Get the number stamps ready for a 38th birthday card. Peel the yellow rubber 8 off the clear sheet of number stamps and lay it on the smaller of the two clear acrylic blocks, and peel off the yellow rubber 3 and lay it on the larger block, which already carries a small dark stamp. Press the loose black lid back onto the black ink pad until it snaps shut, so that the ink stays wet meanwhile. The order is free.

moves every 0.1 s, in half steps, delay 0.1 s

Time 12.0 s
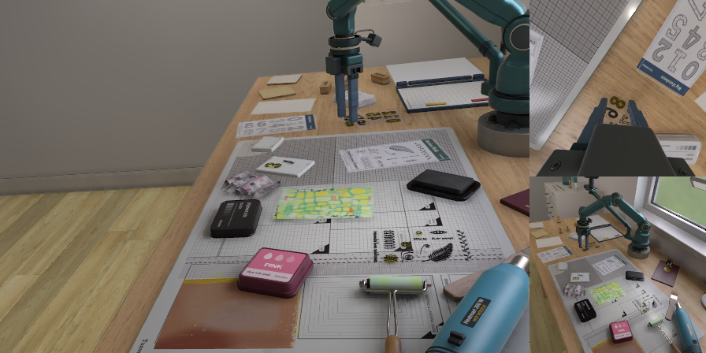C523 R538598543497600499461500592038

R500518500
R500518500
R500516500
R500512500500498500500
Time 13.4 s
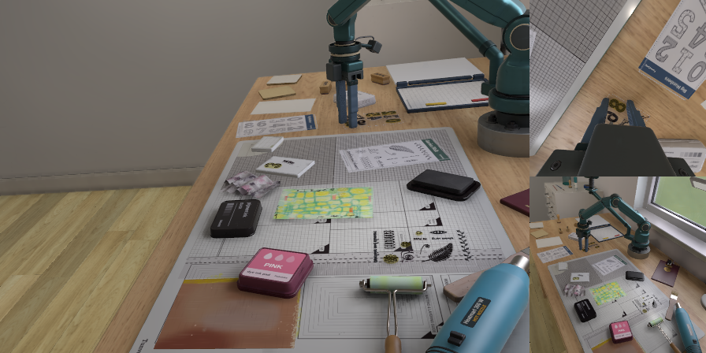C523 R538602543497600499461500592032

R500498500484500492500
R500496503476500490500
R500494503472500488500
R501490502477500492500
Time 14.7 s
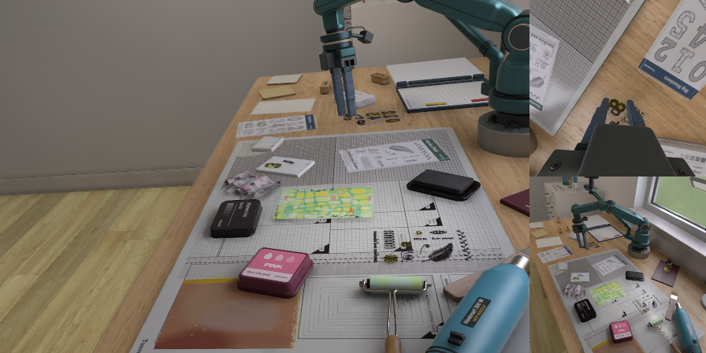C523 R538596543505598481461519590032

R483474493505518506500
R457464482507530513500
R429462470510538517500
R400468457511544519500
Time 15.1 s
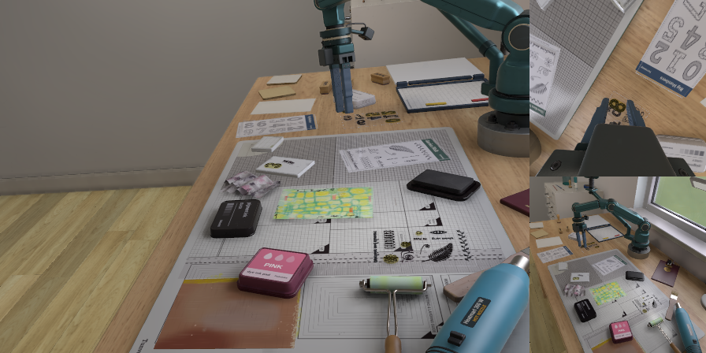C523 R535593542501599483468516593032

R379476449512546521500
R366488444510546520500
R365496442511546522500
R371504445511546522500
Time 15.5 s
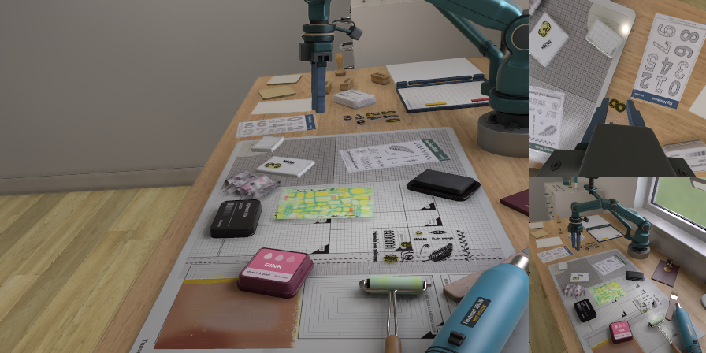C523 R518589535488599491490508599032

R383512451511546522500
R402522460510544520500
R421530469508540519500
R445534478507528513500
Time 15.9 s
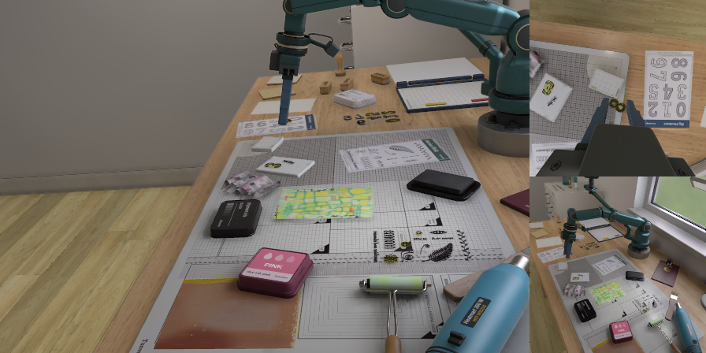C523 R499591527476597502515502599032

R468534486503516508500
R485532496
R494526499501502502500
R498518501
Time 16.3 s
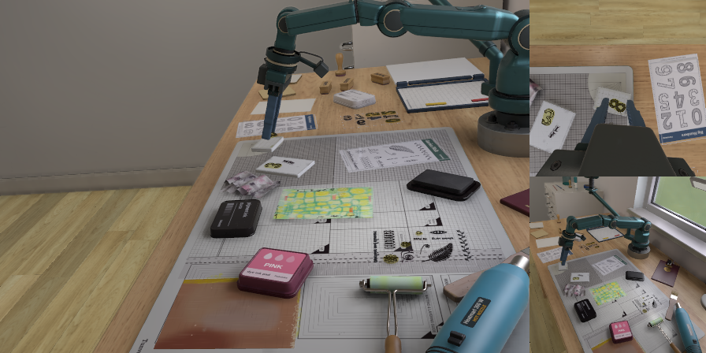C523 R492596524471596508527500596032

R500510500
hold
hold
hold
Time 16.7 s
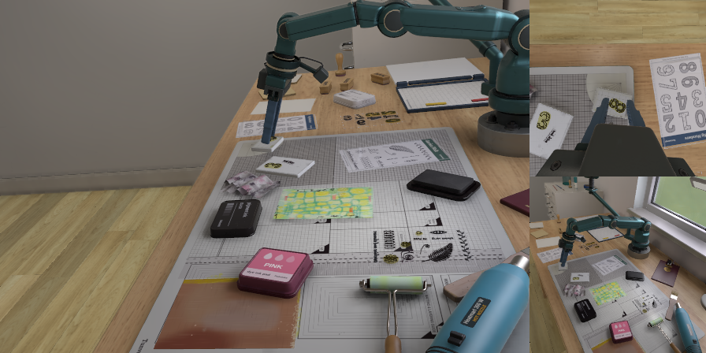C523 R492598524471595508527500596032

R502502499500500500510
R502500499500500500505
R502494499
R500488500
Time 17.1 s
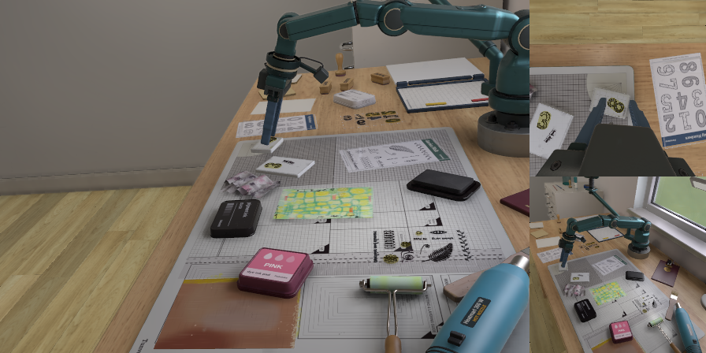C523 R492598524471595508527500596037

R500486500
hold
hold
hold
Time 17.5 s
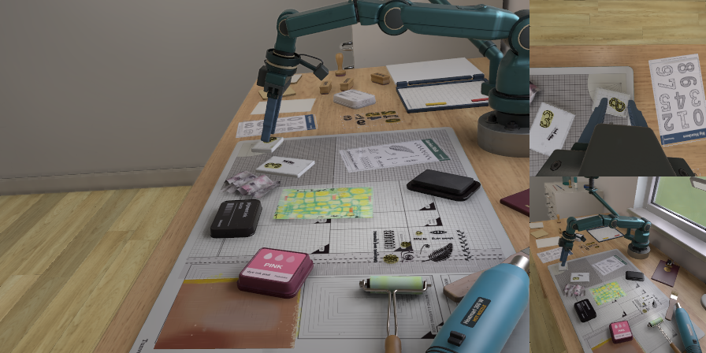C523 R492596524471595508527500596037

hold
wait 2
R500488497498494501494
R497476490498486504500
R495466469497474510500
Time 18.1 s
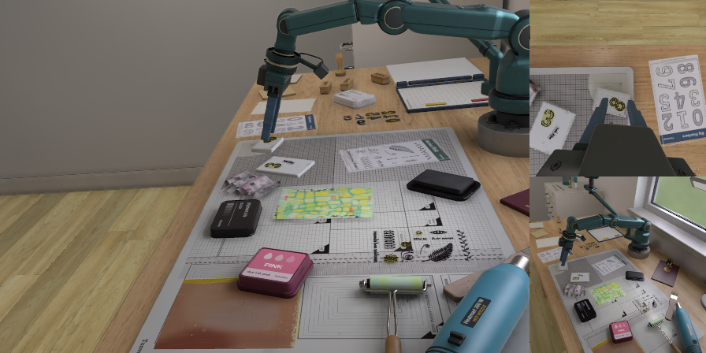C523 R492595524471595508526500597031

R491462443497466512494
R488466412496458515500
R485470390495456516500
R483478377495454516500
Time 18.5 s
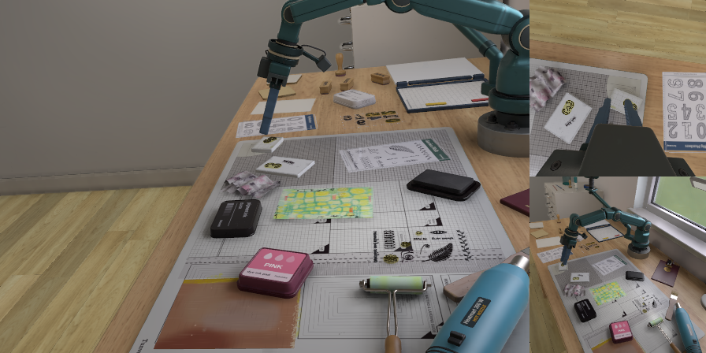C523 R491589515464593500507503600025

R482484370495454516500
R481490368495454516500
R482494365495454516500
R482496365495454516500
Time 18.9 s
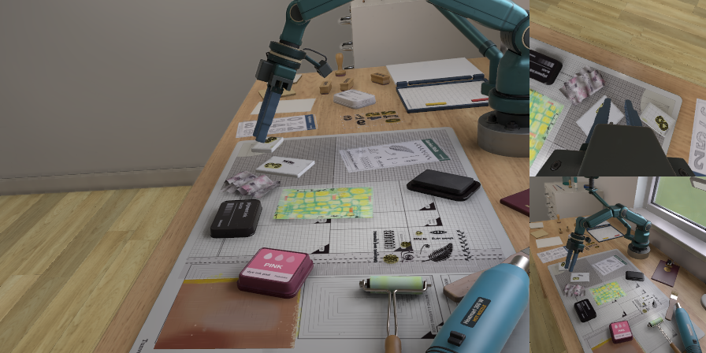C523 R488587494457589487482505598025

R482498365495452516500
R480502366495452516500
R481504371495452516500
R482508380493454515500
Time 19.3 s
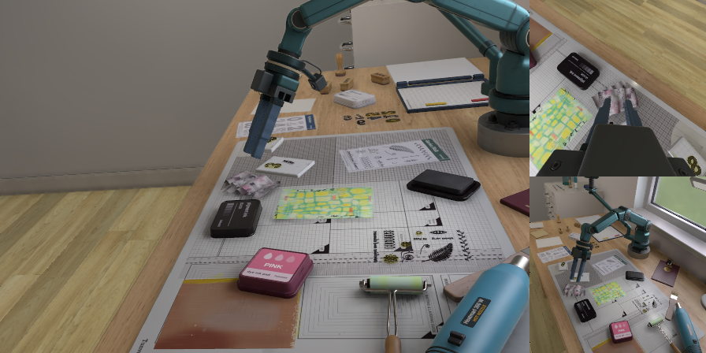C523 R484587473454585473457505590025

R485510390493454515500
R486514406495454516500
R489516419495456516500
R491520440495462514500
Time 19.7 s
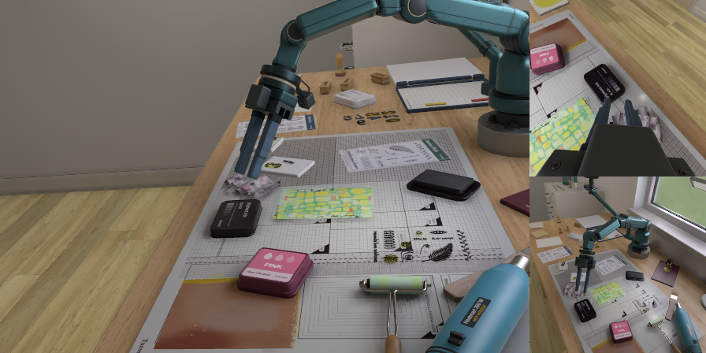C523 R482589455456580460435503576025

R494524457495472511500
R496524478
R499522491498492504500
R500514497
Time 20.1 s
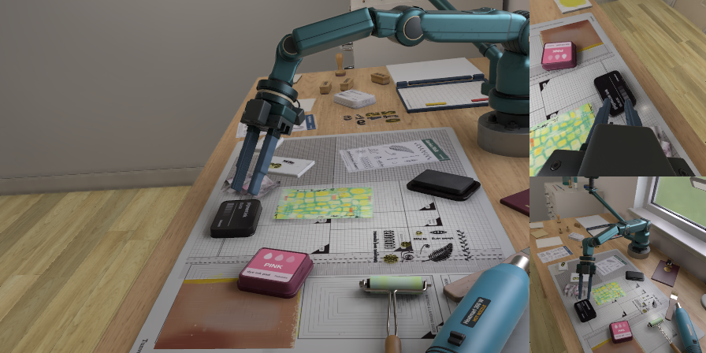C523 R481592449458577451424500565025

R500508500
R500504500
hold
hold
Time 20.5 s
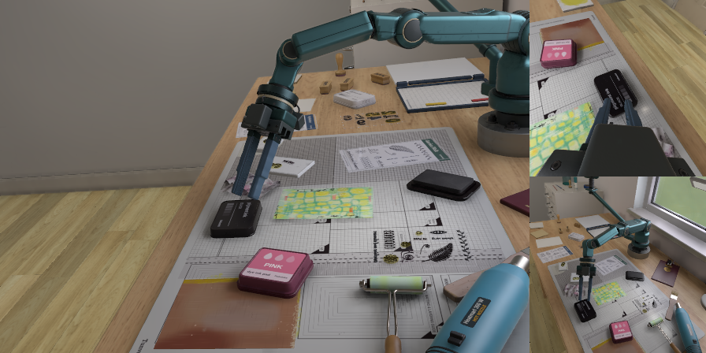C523 R481594448458576451424500565025

hold
R500508503
R501516504
R501520504
R501520502502502499500
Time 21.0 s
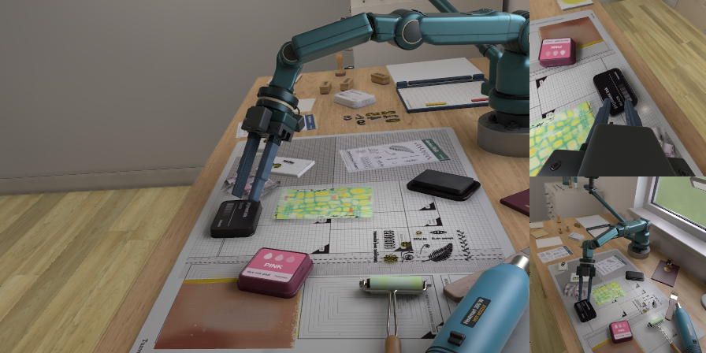C523 R481595449458576451424500565025

R501514494504514495500
R502514489507530493500
R505514484509542489500
R509514481509548489500
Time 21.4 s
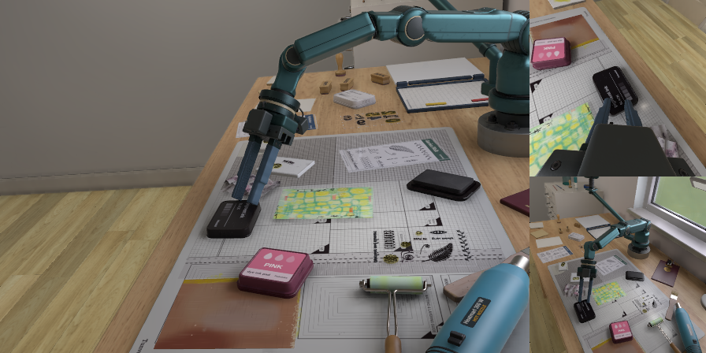C523 R480596448455578456430500571025

R510514480507550490500
R509514479506550491500
R509512479503550490500
R508512480501550492500
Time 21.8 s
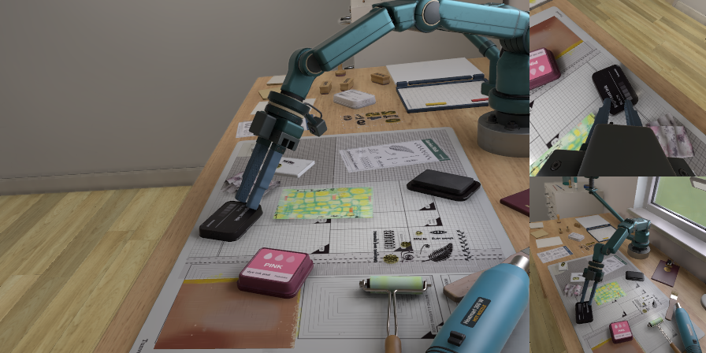C523 R481596446449581472451499587025

R509512481499552496500
R509512481499552498500
R510512483498552501500
R510512483500552503500
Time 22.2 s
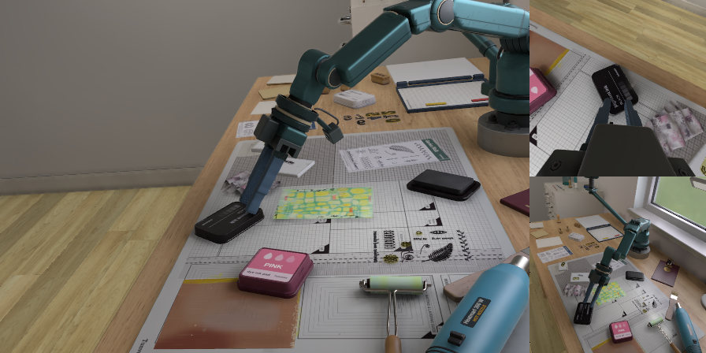C523 R482596443445582487477500597025

R510512483499552506500
R510512483500552507500
R510512483501552512500
R508510484501548512500
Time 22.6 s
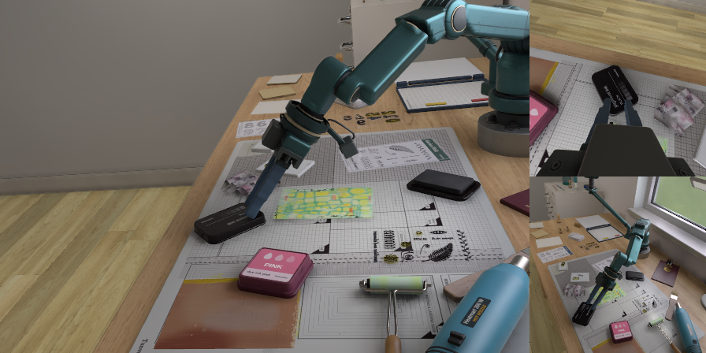C523 R483596440440580503505500600025

R507502490501536509500
R506494495500518503500
R502488496499494496500
R494486495499474491500
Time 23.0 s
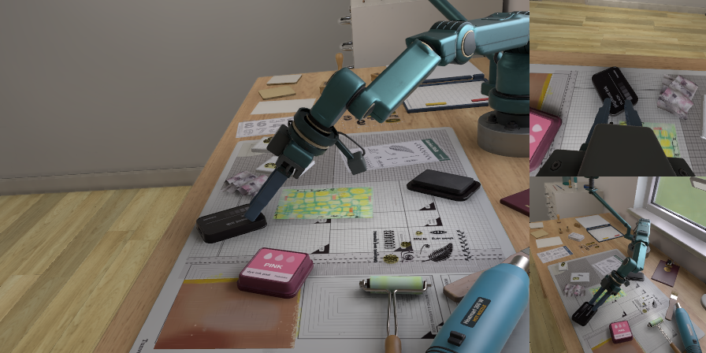C523 R484596438438577515523500597025

R488486494497460490500
R487490492499454491500
R487490492500452493500
R489492491499450496500
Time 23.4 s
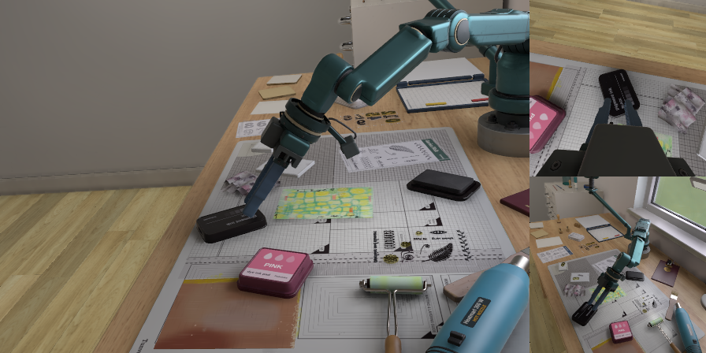C523 R482594437440580501502500600025

R489494491500450497500
R489494491500450503500
R489496491499450506500
R489498491499450508500
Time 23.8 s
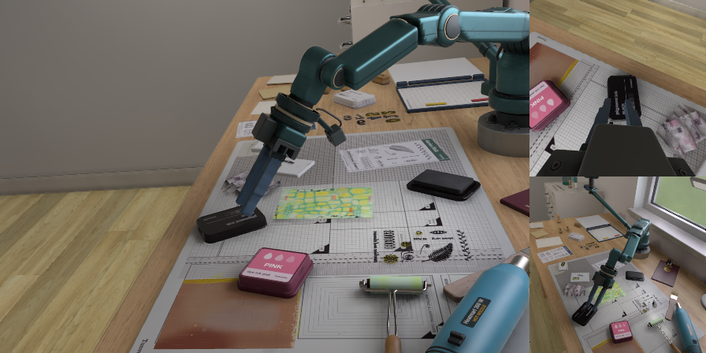C523 R481593436443581485475500597025

R489498491495452511500
R490500493495452514500
R491500494493454515500
R491500494492456516500
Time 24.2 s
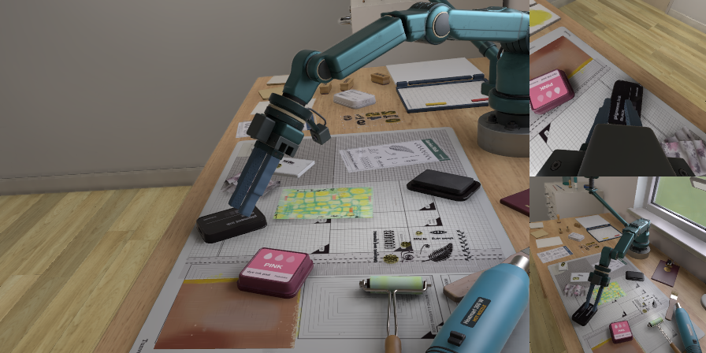C523 R479593435445577468451501587025

R492504496492468513500
R495508496
R499508498
R500506500
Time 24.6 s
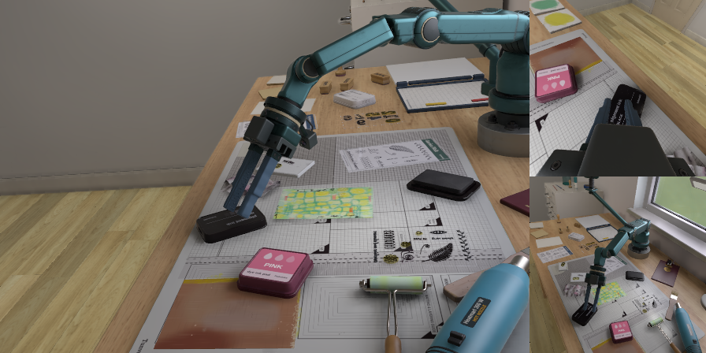C523 R478593434446572456437500578025

R500504500
hold
hold
hold
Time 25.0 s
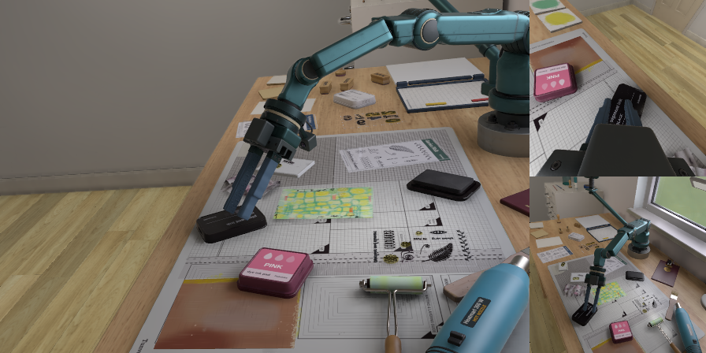C523 R478594434446572456437500577025

R498502504500512497540
R493502507502524496540
R488502511504534495534
R483502515504540495500
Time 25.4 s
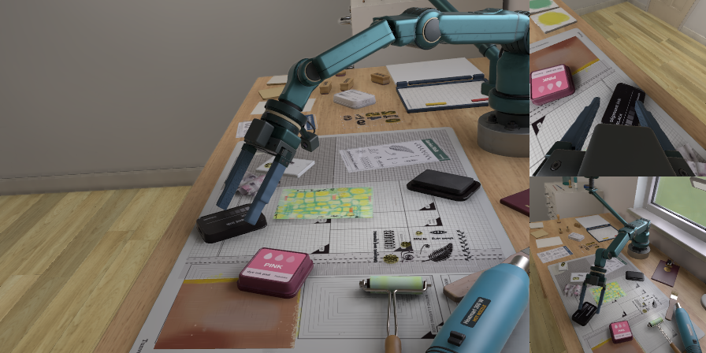C523 R477594435444573460442500582065

R482500516504540495500
R482502516502538496500
R488508511500528497500
R493514507
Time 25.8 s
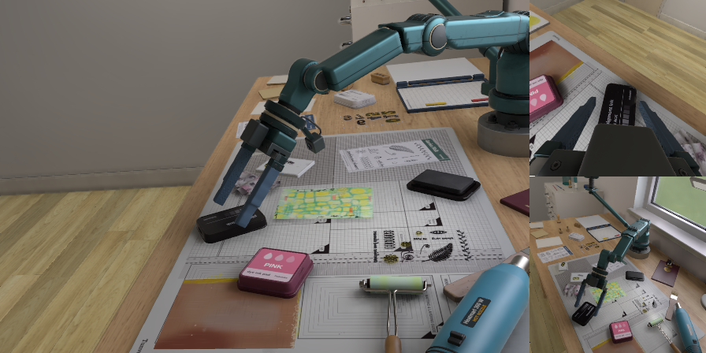C523 R474595437439575474461500592080

R498518504
R500520500
R500518500
R500514500
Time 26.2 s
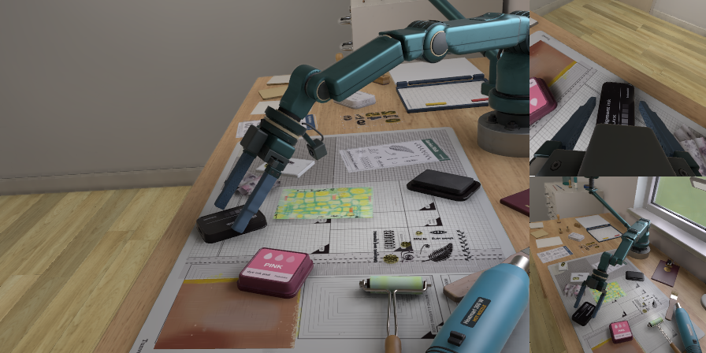C523 R474597438438575477465500594080

hold
R500504500
hold
hold
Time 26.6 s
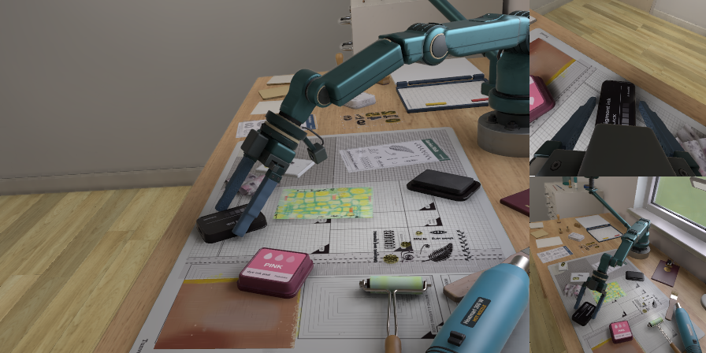C523 R474599438438575477465500594080

hold
R500500500500500500460
R500500500500500500460
R500500500500500500460
R500500500500500500490
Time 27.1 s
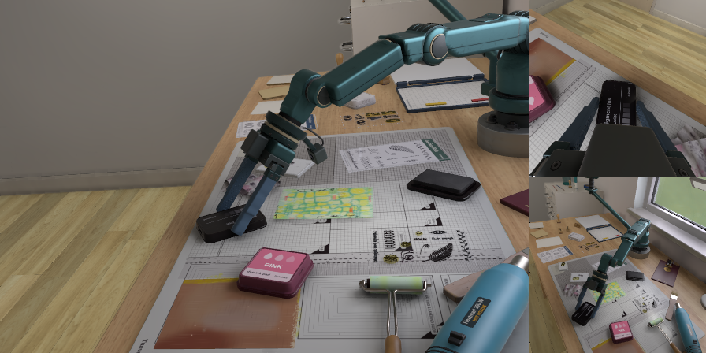C523 R474599438438575477465500594068

R500498500500500500490
R500494500500500500490
R500486500
R500476500
R500474500
hold
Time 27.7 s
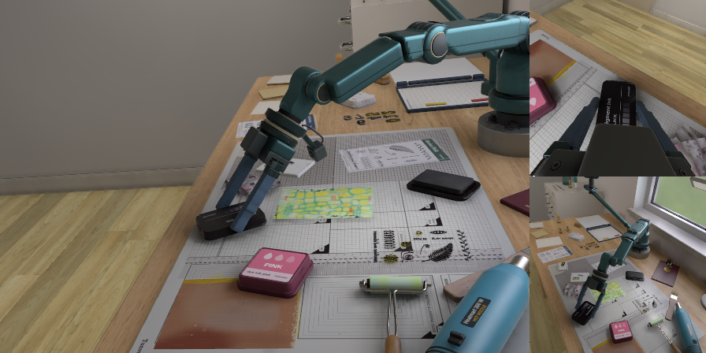C523 R474597438438575477465500594068

hold
hold
hold
R502492499500496500500
R504484499500490500500
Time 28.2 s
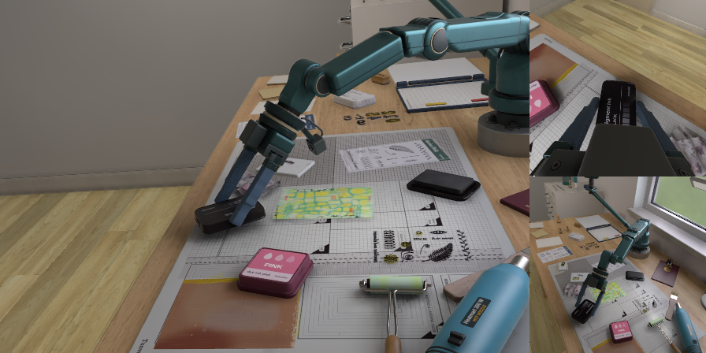C523 R474595438438575477465500594068

R511474502502478499500
R522470504500468500500
R539468506500460500500
R556470506500454500500
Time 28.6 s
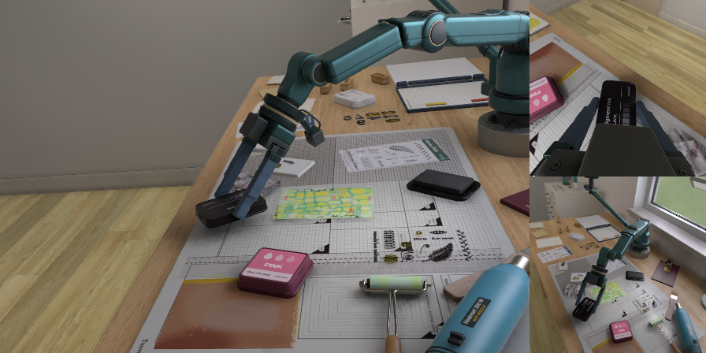C523 R475592438441576471456500590068

R573474509500450500500
R583480509500448500500
R589484510500448500500
R593486509500448500500
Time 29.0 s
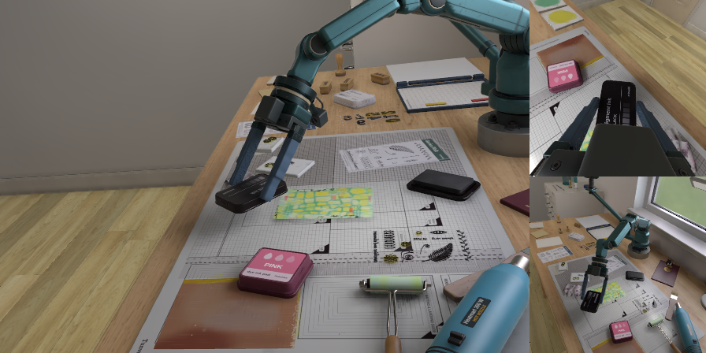C523 R485587439450575457435500576068

R596490510500446500500
R596492510500446500500
R596494510500446500500
R596496510502446499500
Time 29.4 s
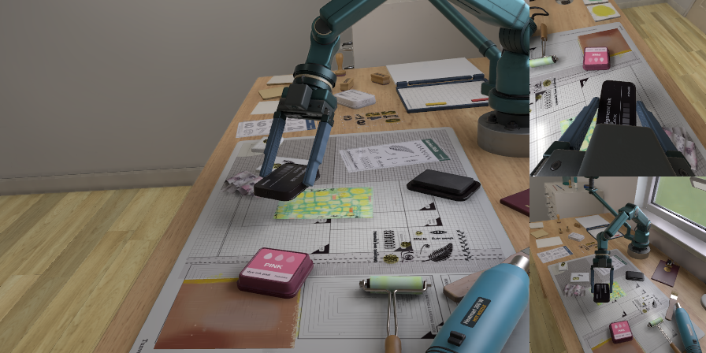C523 R500585441464575445416500555068

R596498510502446499500
R596500510502446499500
R594500511500448500500
R595500512500448500500
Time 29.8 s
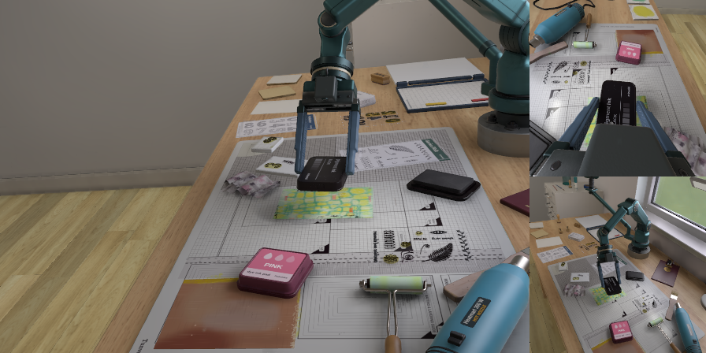C523 R515585442481576437404500528068

R595502512500448500500
R595504512500448500500
R596504510499448498500
R594504511499448498500
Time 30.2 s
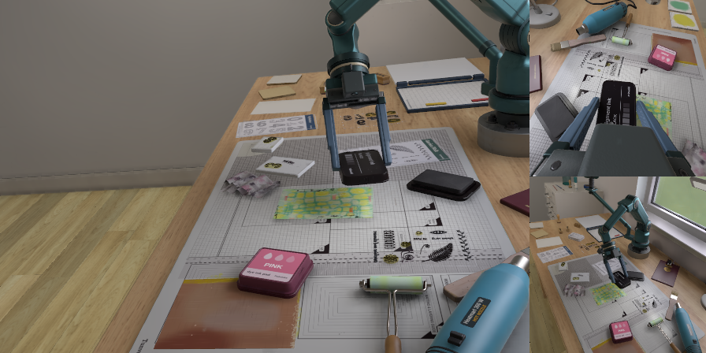C523 R530585444499576435400499500068

R591506510500448497500
R589508510502446499500
R583508509502446499500
R576510509500448500500
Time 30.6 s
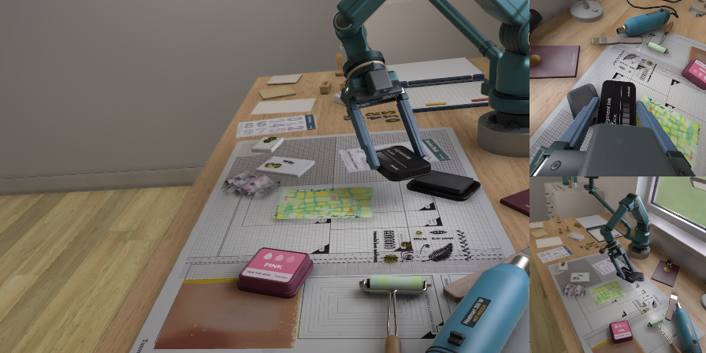C523 R545586446518575437404500472068

R567510508500448500500
R559512507500450500500
R551514505500452500500
R541516505500456500500
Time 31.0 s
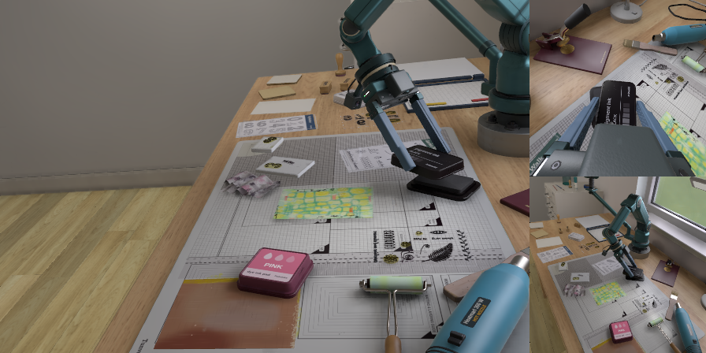C523 R557588447536576445416500446068

R531518505500466500500
R520520503500478500500
R511520502500488500500
R506520501
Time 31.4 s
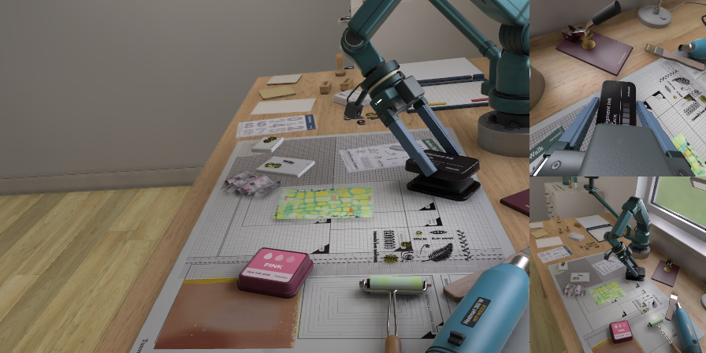C523 R562590448546576454429500429068

hold
R500508500
hold
hold
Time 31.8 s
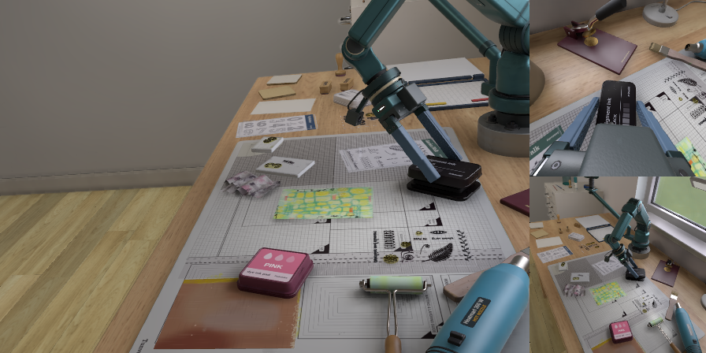C523 R563593448547576455431500428068

hold
R500508500
R500514500
R500520500
R498520501
